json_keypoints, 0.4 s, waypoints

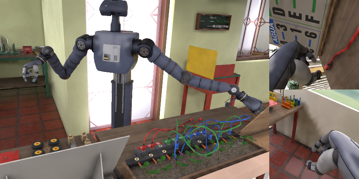R 419 -413 214, 36 16 -92, 74 -65 17, 15, tips 15 25 124, 15 68 126, 6 43 74, -10 40 66, -21 39 59. L 29 974 57, -40 59 -70, -78 -62 -7, 13, tips 15 -27 124, 16 -66 125, 6 -43 73, -10 -40 65, -21 -39 59. Base. Camera 1451 557 611, -91 -26 -32, -29 96 4
{"right": {"points": [376.0, -432.3, 324.8, 406.0, -401.3, 211.4, 432.2, -424.2, 217.5], "thumb": [15.3, 25.4, 124.3], "index": [15.4, 68.3, 125.7], "middle": [6.4, 43.3, 74.0], "ring": [-10.1, 40.5, 65.7], "little": [-21.1, 39.4, 59.1]}, "left": {"points": [77.5, 903.2, 140.7, 16.6, 964.0, 55.5, 42.1, 984.1, 57.9], "thumb": [15.1, -27.3, 123.6], "index": [15.6, -66.3, 124.7], "middle": [6.3, -43.4, 73.2], "ring": [-9.9, -40.5, 65.5], "little": [-21.2, -38.9, 59.0]}, "base": [0.0, 0.0, 0.000]}

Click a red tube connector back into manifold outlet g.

{"right": {"points": [376.3, -432.5, 324.5, 406.4, -401.7, 211.1, 432.2, -424.4, 217.2], "thumb": [14.9, 25.4, 124.0], "index": [15.3, 68.0, 125.6], "middle": [6.4, 43.4, 74.1], "ring": [-9.8, 40.8, 65.0], "little": [-20.7, 39.5, 59.2]}, "left": {"points": [67.6, 920.5, 135.2, 10.6, 985.9, 51.3, 31.2, 1001.2, 53.2], "thumb": [15.7, -33.5, 123.0], "index": [16.2, -60.4, 123.9], "middle": [6.3, -43.3, 71.2], "ring": [-9.8, -40.5, 63.5], "little": [-20.9, -38.9, 57.1]}, "base": [0.0, 0.1, 0.000]}
